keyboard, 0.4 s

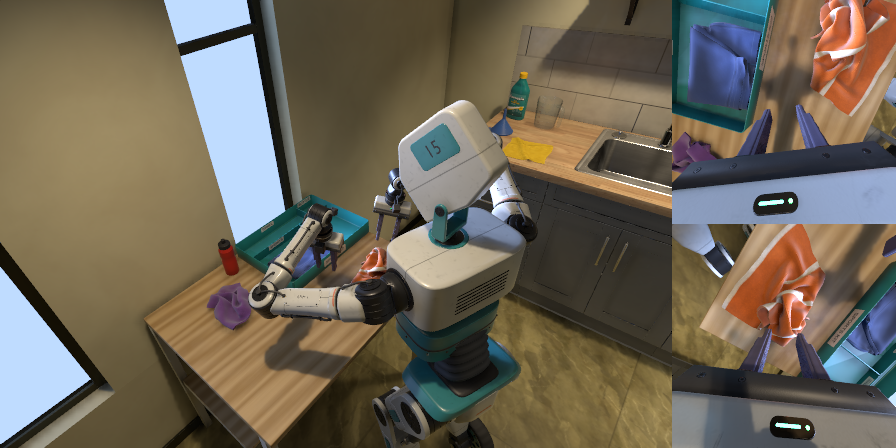R 116 995 1165, -17 98 -1, -96 -16 22, 46. L -103 999 1039, -1 99 17, 95 6 -30, 46. Base. Camera 1132, -4 62 79, 100 7 0

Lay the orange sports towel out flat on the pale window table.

R> d38 f8 s18 e12 l3 L> d50 f9 s29 k3 e12 j2
